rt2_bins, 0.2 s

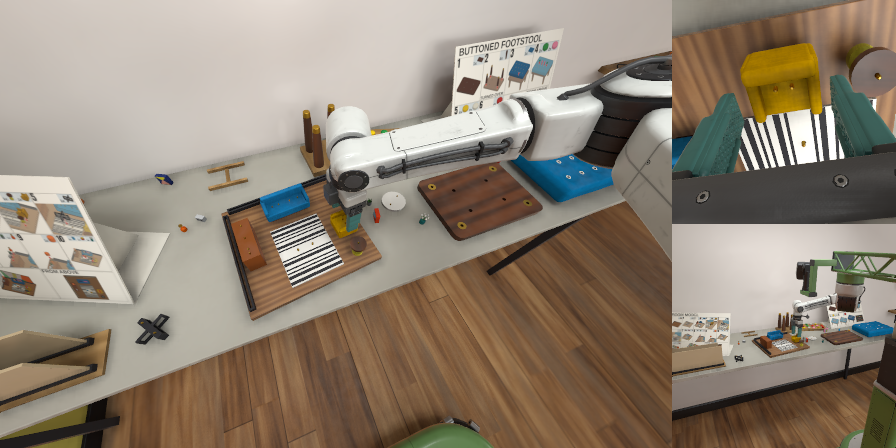R 811 38 88, 0 0 -100, -99 -11 0, 69. Base. Head -20 57. Camera 508 171 559, 51 -18 -84, -34 -94 0

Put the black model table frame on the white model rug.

0 128 128 134 128 128 128 67 128 128 128 128 128
